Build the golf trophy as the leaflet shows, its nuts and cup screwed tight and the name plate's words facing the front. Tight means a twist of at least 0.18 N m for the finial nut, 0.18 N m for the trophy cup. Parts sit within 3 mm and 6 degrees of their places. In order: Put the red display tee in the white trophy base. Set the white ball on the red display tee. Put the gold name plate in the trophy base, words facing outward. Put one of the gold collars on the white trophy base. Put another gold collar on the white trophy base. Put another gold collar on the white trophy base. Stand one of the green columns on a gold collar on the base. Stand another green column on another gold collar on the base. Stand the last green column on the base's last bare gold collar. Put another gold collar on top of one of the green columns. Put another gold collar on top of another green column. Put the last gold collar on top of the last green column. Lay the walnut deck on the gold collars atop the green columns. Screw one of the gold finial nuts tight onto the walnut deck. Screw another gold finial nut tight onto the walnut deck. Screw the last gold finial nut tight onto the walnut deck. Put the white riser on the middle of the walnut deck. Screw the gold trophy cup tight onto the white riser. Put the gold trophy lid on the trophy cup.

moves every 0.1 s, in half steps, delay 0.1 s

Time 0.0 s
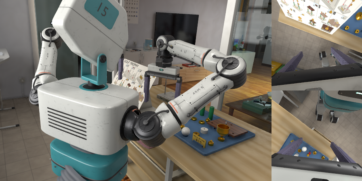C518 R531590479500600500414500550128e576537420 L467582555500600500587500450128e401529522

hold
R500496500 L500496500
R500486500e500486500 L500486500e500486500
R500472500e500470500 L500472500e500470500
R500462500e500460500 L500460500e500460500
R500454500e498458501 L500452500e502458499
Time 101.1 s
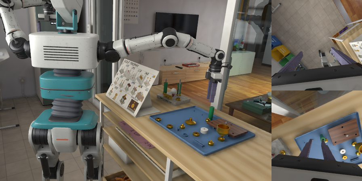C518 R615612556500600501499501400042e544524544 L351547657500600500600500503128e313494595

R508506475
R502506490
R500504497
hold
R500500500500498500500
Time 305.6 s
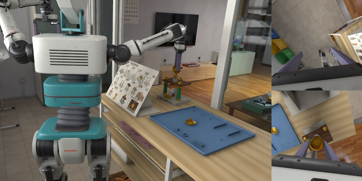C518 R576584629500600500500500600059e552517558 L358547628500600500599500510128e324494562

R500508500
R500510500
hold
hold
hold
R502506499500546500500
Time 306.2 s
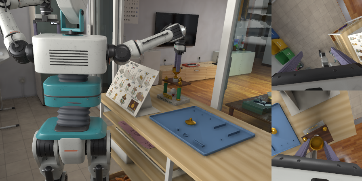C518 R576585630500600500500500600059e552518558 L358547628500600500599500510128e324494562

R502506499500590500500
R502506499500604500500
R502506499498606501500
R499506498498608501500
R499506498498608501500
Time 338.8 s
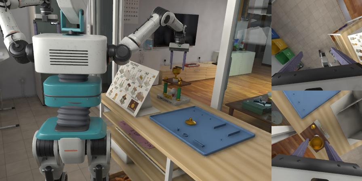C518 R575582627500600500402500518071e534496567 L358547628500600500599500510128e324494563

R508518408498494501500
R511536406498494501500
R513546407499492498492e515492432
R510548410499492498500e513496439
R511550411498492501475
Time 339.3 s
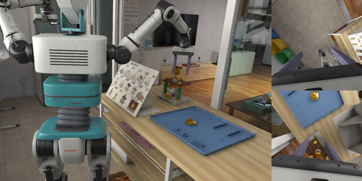C518 R578587603500600500401500512071e536490547 L358547628500600500599500510128e324494563

R511550411498492501500
R509550413499492498472
R511548411499490498500
R510548410500490500500
R508548408500492500500
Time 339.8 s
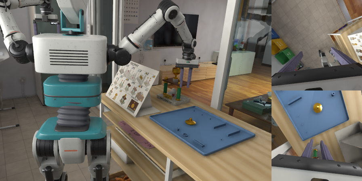C518 R580600581500600500400500505032e538490533 L358547628500600500599500510128e324494563

R510546410497492500500
R510544410497492500500
R507544410499492498500e506516455
R508544411499494498500
R506542415500494500500
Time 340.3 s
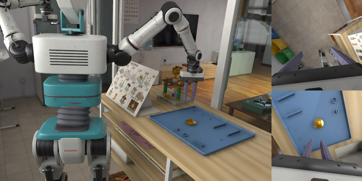C518 R582614553500600500400500495032e540494520 L358547628500600500599500510128e324494563

R505536429
R504530446497496500500
R504522465
R501516480
R501508492
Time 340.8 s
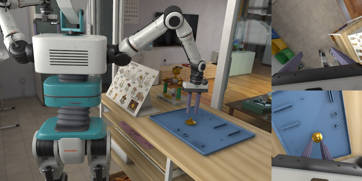C518 R583624535499600500400499491032e542498513 L358547628500600500599500510128e324494562

hold
R500500500
hold
hold
R498510501
R496520501
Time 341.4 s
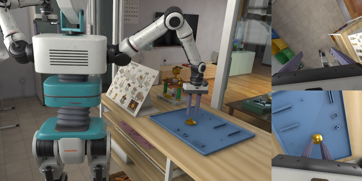C518 R584625534500600500400500491032e542499513 L358547628500600500599500510128e324494562

R497530500
R500534500
R501528502
R498518501
hold
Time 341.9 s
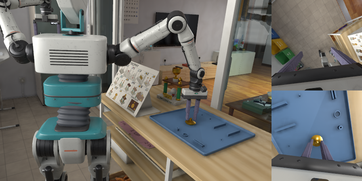C518 R583633534500600500400500491032e546503515 L358547628500600500599500510128e324494562

hold
hold
R500500500502500499477
hold
hold
hold
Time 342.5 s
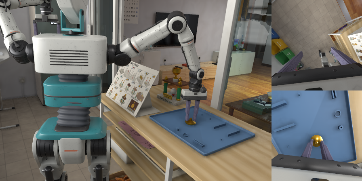C518 R583633534500600500400500491032e546503515 L358547628500600500599500510128e324494563

hold
hold
hold
hold
R500492500e498498491
R500478500e491492487
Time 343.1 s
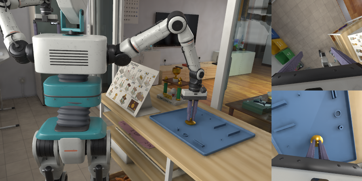C518 R583633534500600500400500491014e546503515 L358547628500600500599500510128e324494562

R499462511
R498446528
R495436552498498501500
R492436573500494503500
R491436584501492502500
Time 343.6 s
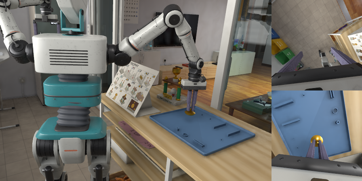C518 R582620543500600500400500490014e541496516 L358547628500600500599500510128e324494563

R493436587500490500500e487480522
R492438589500490500500
R492438589503490500500
R492436586503488500500
R492434586501488502500e498494525
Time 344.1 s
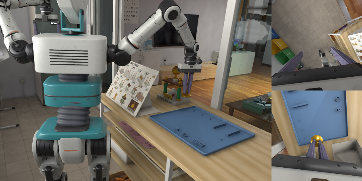C518 R580602568500600500402500481014e538490524 L358547628500600500599500510128e324494562

R492434586501488502500e510510512
R492432583500488500500e522522505
R494432582500490500500e518518518
R495432583501490502500
R493438587501488502500
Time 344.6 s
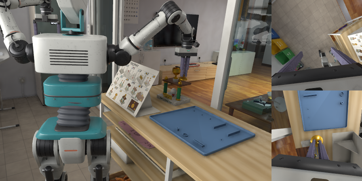C518 R579584589500600499404500471014e540493529 L358547628500600500599500510128e324494562

R491448594502488499500
R491462597502490499500
R491476600502490499500
R491488594503492500500
R493498580503494500500
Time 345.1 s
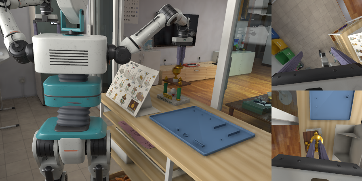C518 R576571618500600499408500460014e541495550 L358547628500600500599500510128e324494562

R496504559
R497504537
R499504520
R499506508
R501506502
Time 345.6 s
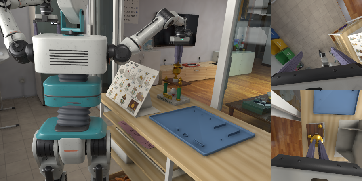C518 R575572630500600500409500458014e539500564 L358547628500600500599500510128e324494562

hold
R499502498
R499502498
R500502500
hold
hold
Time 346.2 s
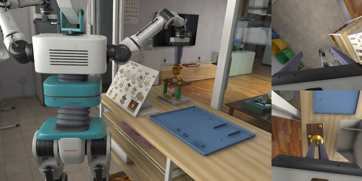C518 R575573630500600500409500458014e539500564 L358547628500600500599500510128e324494563

hold
R500504500
R500508500
R500510500
R500510500
R500508500
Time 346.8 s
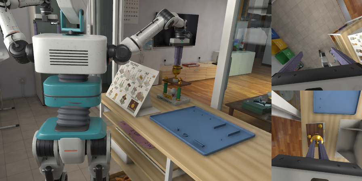C518 R575575630500600500409500458014e539501564 L358547628500600500599500510128e324494563

R500506500
R500510500
R500512500
hold
hold
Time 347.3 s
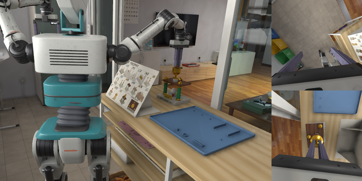C518 R575578630500600500409500458014e540501564 L358547628500600500599500510128e324494562

hold
hold
R500502500
hold
hold
R500504500500498500511
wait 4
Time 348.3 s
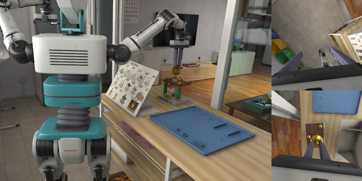C518 R575578630500600500409500458022e540501564 L358547628500600500599500510128e324494563

hold
R500490500
R500478500
R499460496
R498444489
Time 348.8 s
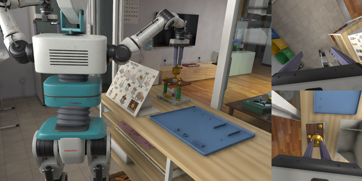C518 R575575629500600500409500458025e540501564 L358547628500600500599500510128e324494562

R494440463500500500504
R488448428
R484460405498500501540e509470397
R484478395498502501540e519488384
R483492394498500501532e517500382
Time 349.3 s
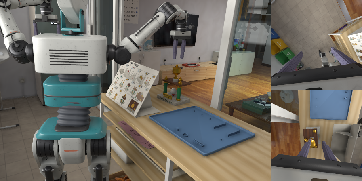C518 R572561612500600501409500458059e539493548 L358547628500600500599500510128e324494563

R481498395e514514385
R483498404497500500500e510524399
R486500420e507526420
R490500440e503520442
R494500463e503514466
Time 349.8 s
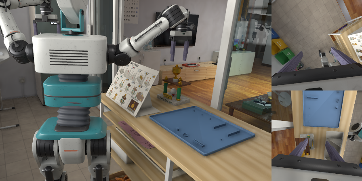C518 R568560587500600501409500458080e542497518 L358547628500600500599500510128e324494563

R497500481e503510485
R499502493
hold
R500500500
hold
hold
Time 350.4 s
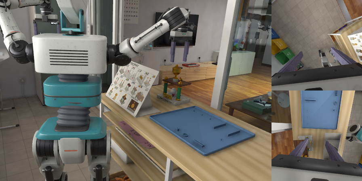C518 R567561583500600500409500458080e543499513 L358547628500600500599500510128e324494563

hold
R500498500
hold
R500498500
hold
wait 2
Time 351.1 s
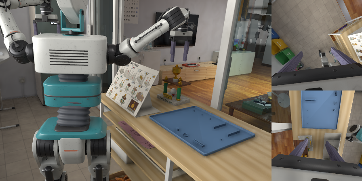C518 R567560583500600500409500458080e542499513 L358547628500600500599500510128e324494562

hold
hold
hold
hold
hold
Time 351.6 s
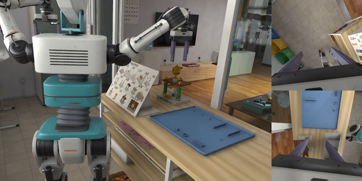C518 R567560583500600500409500458080e542499513 L358547628500600500599500510128e324494562

done
